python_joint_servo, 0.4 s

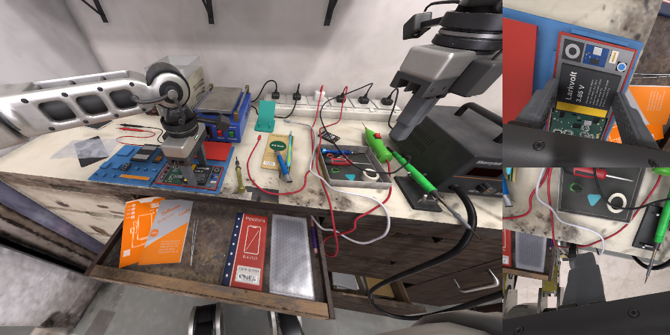R joints 139 70 -110 118 -63 105 39, 330 -300 271, 0 0 -100, 17 -98 0, 0. L joints 93 29 -91 99 -87 89 -37, 439 85 118, 0 -1 -100, -96 28 -1, 63. Torso joints 227. Base. Head -8 45. Camera 121 -11 431, 70 -10 -71, -14 -99 0
right.servo_j([2.424, 1.217, -1.925, 2.057, -1.108, 1.838, 0.676])
right.gripper.move(0.000)
left.servo_j([1.631, 0.511, -1.587, 1.724, -1.515, 1.561, -0.640])
left.gripper.move(0.063)
torso.move(0.227)
base.move(0.000, 0.000, 0.000)
head.move(-0.139, 0.785)

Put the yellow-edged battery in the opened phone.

left.servo_j([1.625, 0.511, -1.590, 1.721, -1.520, 1.556, -0.644])
left.gripper.move(0.061)
